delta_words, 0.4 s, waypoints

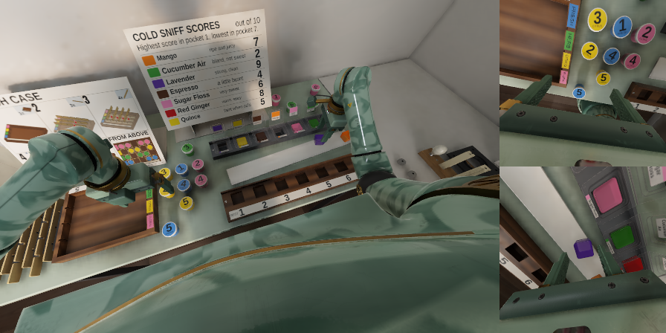R 279 504 411, 0 100 0, -2 0 100, 54. L -274 431 138, 0 100 0, 95 0 30, 110. Base. Camera 573, 0 89 46, 100 0 0

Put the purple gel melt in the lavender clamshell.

R right 6 down 4 away 2 tipaway 0 L right 0 B500500500
